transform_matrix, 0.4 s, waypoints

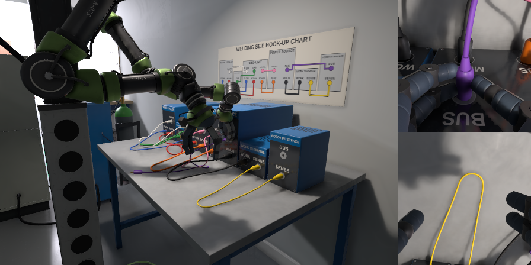R 229 -290 1001, 6 2 -100, -30 95 0, 85, tips 0 -51 145, 12 50 146, -12 50 147. L 558 -28 945, 15 0 -99, 5 100 1, 11, tips 0 14 144, 12 -15 146, -12 -13 147. Base. Camera -178 -875 1230, 55 81 -22, 83 -56 0
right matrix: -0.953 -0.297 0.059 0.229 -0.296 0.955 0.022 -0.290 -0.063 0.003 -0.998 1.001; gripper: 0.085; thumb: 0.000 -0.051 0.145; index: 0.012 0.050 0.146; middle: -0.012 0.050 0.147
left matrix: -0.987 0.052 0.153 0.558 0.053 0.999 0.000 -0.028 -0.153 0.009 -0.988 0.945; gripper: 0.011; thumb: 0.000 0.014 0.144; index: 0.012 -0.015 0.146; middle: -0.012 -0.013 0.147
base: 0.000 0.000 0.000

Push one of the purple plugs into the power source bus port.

right matrix: -0.953 -0.297 0.058 0.232 -0.296 0.955 0.020 -0.290 -0.061 0.002 -0.998 1.000; thumb: 0.000 -0.052 0.145; middle: -0.012 0.050 0.146
left matrix: -0.986 0.050 0.162 0.554 0.050 0.999 -0.001 -0.028 -0.162 0.007 -0.987 0.945; gripper: 0.000; thumb: 0.000 -0.010 0.131; index: 0.012 0.004 0.138; middle: -0.012 0.008 0.136
